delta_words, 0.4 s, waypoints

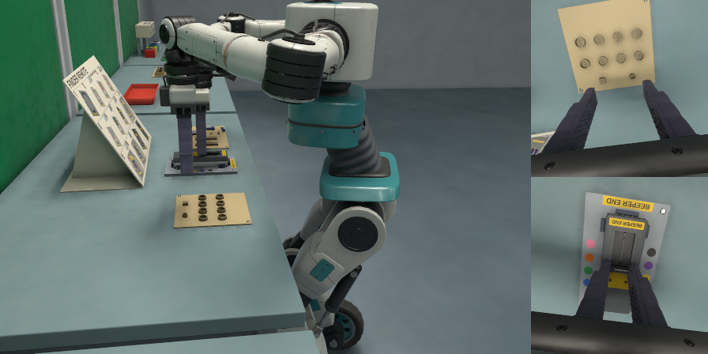R -166 396 1195, 0 100 0, 14 0 -99, 24. L -158 334 913, 0 100 0, 14 0 -99, 64. Base. Camera 1252, 1 37 93, 100 -2 0

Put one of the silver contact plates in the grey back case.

R down 2 tipaway 0 close 2 L right 0 B500500500
